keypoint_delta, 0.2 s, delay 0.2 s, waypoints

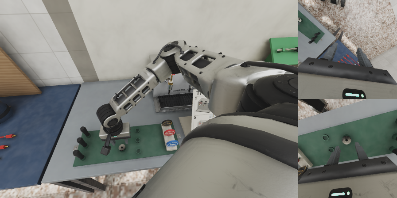R -130 523 221, 0 100 0, -99 0 -12, 47. L -432 182 -89, 0 100 1, -75 0 -66, 61. Base. Head -42 47. Camera 1341, 0 73 68, 100 0 0

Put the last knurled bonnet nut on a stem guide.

R501545491500501501500501501 L500500500500500500500500500 B500500500 E501500
